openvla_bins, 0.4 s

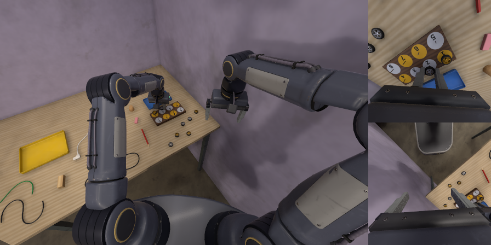R 149 -18 596, 0 60 80, -99 -8 6, 110. L -134 -91 926, 1 45 89, -99 -9 5, 25. Camera 739, 0 -60 -80

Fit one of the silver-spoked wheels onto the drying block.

128 128 128 128 128 128 255 128 129 130 128 128 128 44
